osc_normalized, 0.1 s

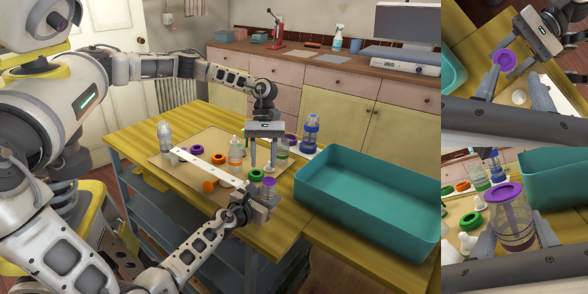R 510 102 54, 72 67 -19, 68 -73 0, 50. L 492 128 149, -7 -51 -86, -99 13 0, 43. Base. Camera 337 -503 603, 4 85 -53, 100 -6 -2

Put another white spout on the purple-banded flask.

[0.000, 0.000, 0.000, 0.000, 0.000, 0.000, 0.27, -0.025, 0.044, -0.047, 0.109, -0.010, 0.044, 0.29, 0.000, 0.000, 0.000]
